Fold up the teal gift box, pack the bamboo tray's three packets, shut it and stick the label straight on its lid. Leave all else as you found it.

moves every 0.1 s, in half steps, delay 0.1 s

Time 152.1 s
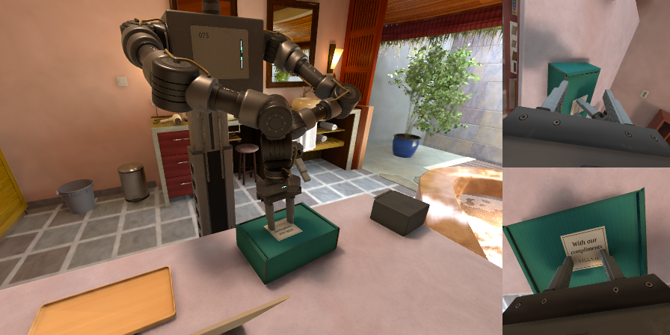C523 R518593374507599486412500452050e457503384 L537578402536564432530423443066e586524470

R493456495500500500526
R474428488e468442462
R447420481e450418449
R434424479e446410449
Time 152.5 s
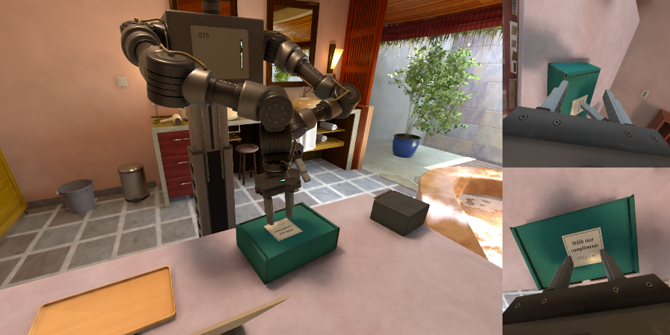C523 R517586373508599486412500452056e454499381 L537578402535565432530424443066e586524470

R439436481e450426461
R456452486e458450474
R472466490e473458484
R485482496
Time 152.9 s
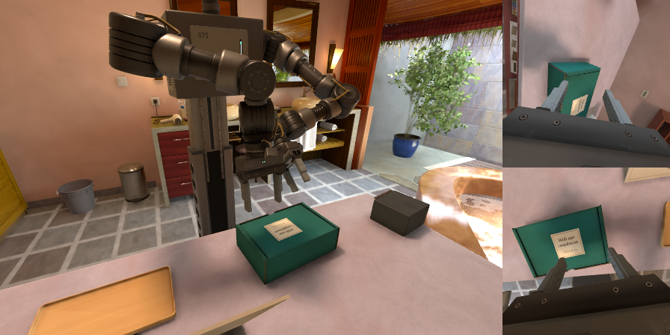C523 R505573369508599486412500452076e443483372 L537578402536564432530424443066e586524470

hold
hold
hold
hold
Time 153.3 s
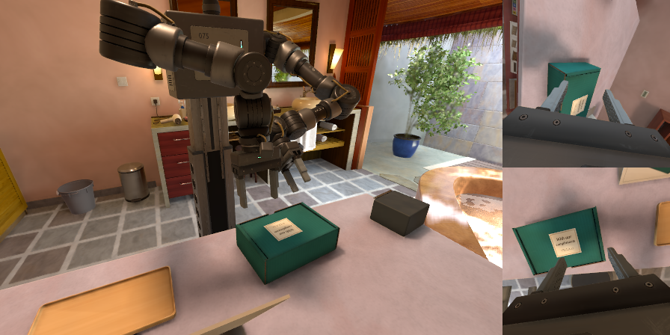C523 R504571369507599486412500452076e443481371 L537578402536564432530424443066e586524470

hold
hold
R500500500
hold
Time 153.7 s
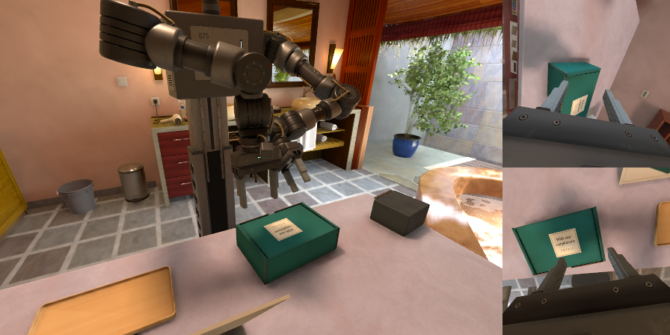C523 R504571369507599486412500452076e443481371 L537578402536564432530424443066e586524470

hold
hold
hold
hold
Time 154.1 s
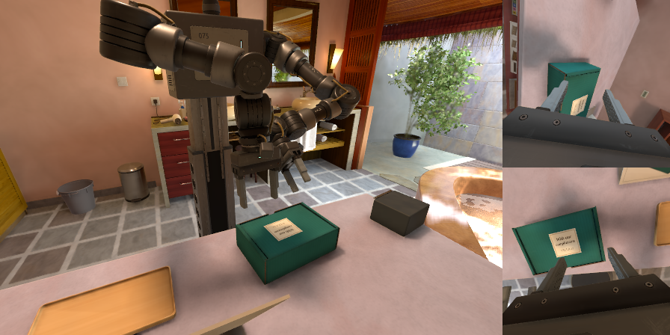C523 R504571369507599486412500452076e443481371 L537578402536564432530424443066e586524470

done
